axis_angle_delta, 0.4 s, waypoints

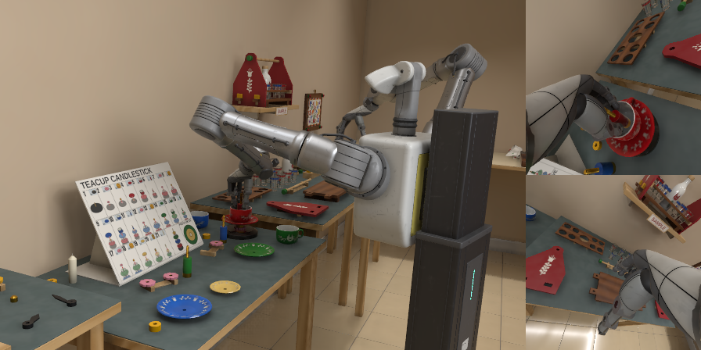R 502 -486 331, 0 0 -100, 100 0 0, 104, tips 9 -10 133, 25 112 135, 7 113 135, -11 113 131. L 651 -11 112, -1 -1 -100, -96 28 1, 28, tips 15 -28 134, 26 -73 135, 7 -72 135, -11 -43 71. Base. Camera -585 1363 570, 63 -76 -19, -76 -65 5

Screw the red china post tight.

right position: 0.0 -0.1 0.0; rotation: -0.14 -0.99 0.09 0.1
left position: -0.1 -0.1 0.0; rotation: 0.01 0.00 1.00 48.1; gripper: 2.9; thumb: 0.0 0.0 0.0; index: 0.0 0.0 0.0; ring: 0.0 -0.1 -0.1
